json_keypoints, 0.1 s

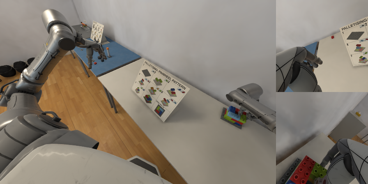R 702 -515 65, 0 0 -100, -26 -97 0, 13, tips 15 31 133, 17 72 135, 7 48 68, -11 47 60. L 493 460 366, 0 0 -100, -100 0 0, 104, tips 9 10 133, 25 -112 135, 7 -113 135, -11 -113 131. Base. Camera 124 35 666, 61 27 -75, 40 -91 0
{"right": {"points": [701.9, -514.5, 185.2, 706.3, -499.2, 65.1, 697.9, -530.9, 65.3], "thumb": [15.4, 31.0, 133.2], "index": [17.1, 71.8, 135.0], "middle": [7.2, 48.3, 67.9], "ring": [-10.7, 46.9, 60.3]}, "left": {"points": [493.4, 460.6, 485.5, 431.4, 460.2, 365.6, 555.1, 460.2, 365.4], "thumb": [8.8, 9.9, 133.1], "index": [24.9, -112.5, 134.8], "middle": [6.5, -112.6, 135.3], "ring": [-11.3, -113.1, 131.3]}, "base": [0.0, 0.0, 0.000]}

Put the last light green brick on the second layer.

{"right": {"points": [703.5, -515.6, 182.9, 705.2, -505.6, 62.9, 700.1, -525.0, 62.9], "thumb": [15.4, 30.1, 133.2], "index": [16.1, 71.8, 135.0], "middle": [7.2, 48.2, 68.1], "ring": [-10.7, 46.3, 60.6]}, "left": {"points": [495.0, 459.0, 485.8, 432.8, 458.9, 365.9, 556.5, 458.9, 365.6]}}
